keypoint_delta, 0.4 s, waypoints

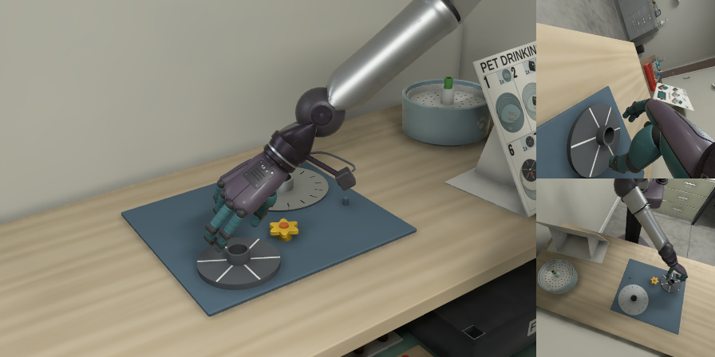R -77 559 913, -34 88 32, -69 -1 -73, 71, tips 15 4 124, 23 89 125, 6 90 125, -10 40 66, -21 39 59. Base. Camera 636, -2 45 89, 100 5 0

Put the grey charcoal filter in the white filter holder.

R499529500491499491512501512t500509500i500491500m500491500r500500500l500500500 B500500500
